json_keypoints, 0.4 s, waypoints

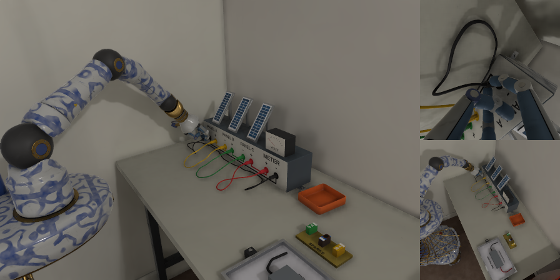R 706 277 48, 61 -3 -80, 79 -5 61, 18, tips 0 28 101, 12 1 143, -11 1 142. Base. Camera 101 -826 579, 46 80 -40, 85 -52 -7
{"arm": {"points": [633.0, 280.4, 143.1, 690.7, 278.3, 36.2, 720.8, 276.3, 59.2], "thumb": [0.0, 28.2, 101.2], "index": [11.9, 1.1, 142.7], "middle": [-10.6, 1.0, 141.9]}, "base": [0.0, 0.0, 0.000]}

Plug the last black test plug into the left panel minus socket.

{"arm": {"points": [639.0, 280.2, 143.8, 702.8, 277.8, 41.5, 720.8, 276.6, 55.4], "thumb": [0.0, 28.1, 101.3], "index": [-2.2, 0.0, 135.1], "middle": [3.2, 1.8, 135.6]}, "base": [0.3, 0.0, 0.000]}
